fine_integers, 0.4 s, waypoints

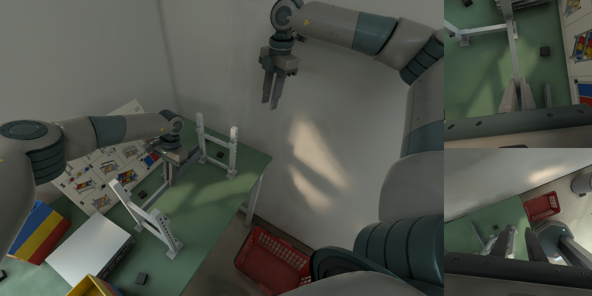R 583 -442 344, 0 0 -100, -100 0 0, 36. L 614 -44 75, -14 22 -96, 85 53 0, 12. Base. Head -26 45. Camera 130 -39 700, 64 -31 -71, -44 -90 0
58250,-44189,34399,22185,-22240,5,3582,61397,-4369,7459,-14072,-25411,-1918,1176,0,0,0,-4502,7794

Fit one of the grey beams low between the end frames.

58250,-44194,34391,22183,-22242,1,3582,61299,-4468,6576,-14076,-25420,-1914,35,3,-11,-3,-4502,7794
